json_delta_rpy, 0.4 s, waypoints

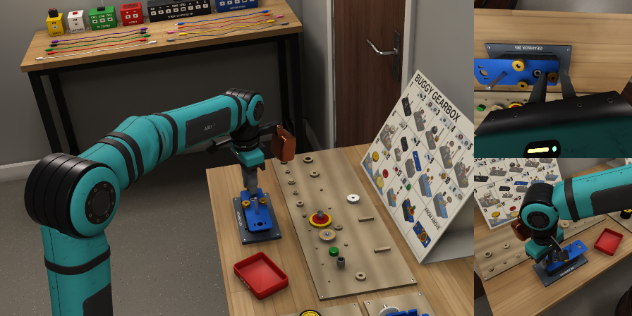R 714 -89 66, 0 0 -100, 72 69 0, 26. Camera -428 -597 928, 77 36 -53, 37 -93 -10

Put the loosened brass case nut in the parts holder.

{"arm": {"position": {"x": 0.0, "y": 0.4, "z": -0.1}, "rotation": {"roll": -0.1, "pitch": -0.1, "yaw": -0.3}, "grip": 0.00}}
